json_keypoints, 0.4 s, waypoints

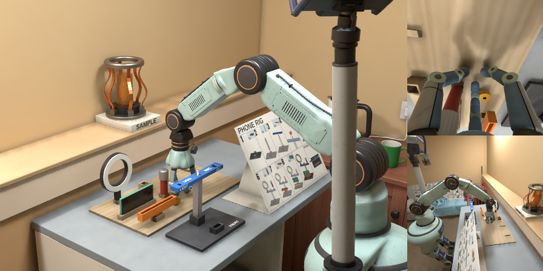R 600 -21 892, 0 1 -100, -92 39 0, 25, tips 0 -21 146, 17 10 147, -18 10 146. Base. Camera -494 1313 1719, 56 -75 -34, -80 -60 1
{"arm": {"points": [600.6, -21.6, 1012.3, 621.3, -29.4, 892.2, 579.6, -11.9, 892.4], "thumb": [0.0, -21.0, 146.3], "index": [17.4, 10.1, 146.5], "middle": [-17.9, 10.5, 146.5]}, "base": [0.0, 0.0, 0.000]}

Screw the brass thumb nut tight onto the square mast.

{"arm": {"points": [600.7, -21.5, 1030.6, 615.4, -27.0, 910.5, 585.4, -14.4, 910.6], "thumb": [0.0, -14.6, 146.3], "index": [11.2, 6.4, 146.6], "middle": [-11.7, 6.3, 146.5]}}
